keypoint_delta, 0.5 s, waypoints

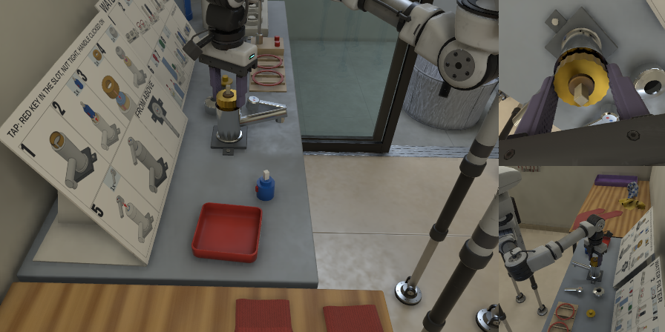R -40 464 757, 0 100 1, -84 0 54, 50. Camera 575, 1 66 75, 100 -1 0

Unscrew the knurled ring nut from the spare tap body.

R500499498489500565508500431
